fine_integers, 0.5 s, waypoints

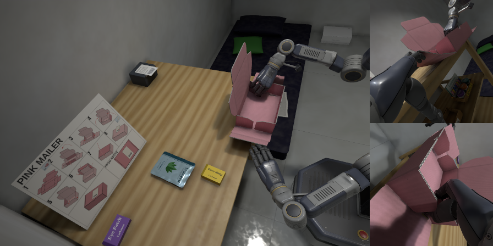R 563 -132 800, 44 5 -90, 2 100 7, 0, tips 20 42 122, 20 54 126, 5 50 124, -12 46 120, -27 47 109. L 463 251 776, 39 -55 -74, -43 60 -67, 96, tips 15 37 106, 21 -129 107, 4 -130 108, -13 -131 104, -31 -125 83. Base. Camera 474 750 1613, 34 -56 -76, -91 -38 -14
56255,-13202,79989,486,26898,886,0,1957,4223,12245,2036,5391,12626,481,4983,12427,-1162,4603,11962,-2726,4741,10896,46313,25083,77647,-8319,26069,-10084,9600,1511,3668,10599,2101,-12933,10708,420,-12980,10836,-1250,-13070,10438,-3075,-12527,8301,0,0,0

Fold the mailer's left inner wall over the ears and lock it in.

56008,-13304,77932,479,27049,717,7,2045,7444,10407,1886,2959,11458,486,4133,11975,-1137,4465,11895,-2721,4760,10888,50434,21435,83940,-4056,27290,-7972,9600,1522,3689,10580,2097,-13026,10661,413,-13086,10821,-1246,-13070,10434,-3044,-12539,8283,4,-15,-5
